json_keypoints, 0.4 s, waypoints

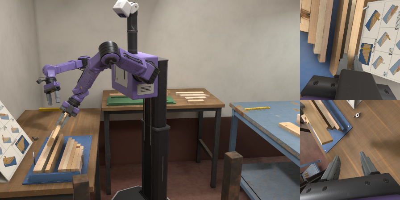R 496 -219 1000, 2 49 -87, 63 -68 -36, 54. L 533 117 967, 62 12 -78, 77 -30 56, 17. Base. Camera 815 1661 1530, -45 -85 -27, -88 47 1
{"right": {"points": [493.1, -277.1, 1105.0, 472.6, -193.2, 1013.8, 519.5, -244.0, 986.7]}, "left": {"points": [459.1, 103.2, 1060.5, 547.3, 111.5, 977.4, 518.6, 122.6, 956.3]}, "base": [0.0, 0.0, 0.000]}

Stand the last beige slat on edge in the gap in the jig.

{"right": {"points": [440.0, -405.2, 1073.4, 460.2, -333.8, 972.1, 482.0, -402.8, 955.1]}, "left": {"points": [536.3, 196.1, 1057.2, 576.1, 223.4, 946.4, 548.8, 233.7, 943.0]}}
